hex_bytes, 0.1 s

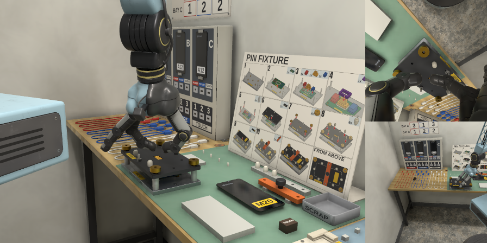R -55 261 805, 6 97 24, -96 -1 30, 15, tips 0 -20 158, 30 123 158, 0 18 160, -30 122 158. Base. Camera 350, 0 23 97, 100 0 0

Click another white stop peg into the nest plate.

7826FD80680A824845E86800800800800800800800800800800800800800800800
